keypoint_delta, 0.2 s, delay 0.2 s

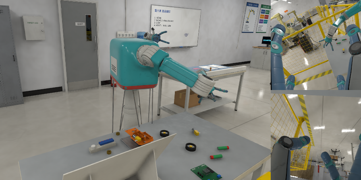R 539 448 1286, 59 78 21, 9 -32 94, 32, tips 0 -23 123, 96 0 109, 0 23 123, -92 0 112. L 234 101 1767, 51 9 -85, -78 -36 -51, 126, tips 0 73 123, 73 0 123, 0 -73 123, -73 0 123. Base. Camera 1498, 1 30 95, 100 -2 0

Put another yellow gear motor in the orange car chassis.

R499500500500502495501499504t500499499i500500500m500500500r497500497 L500501500 B498504450
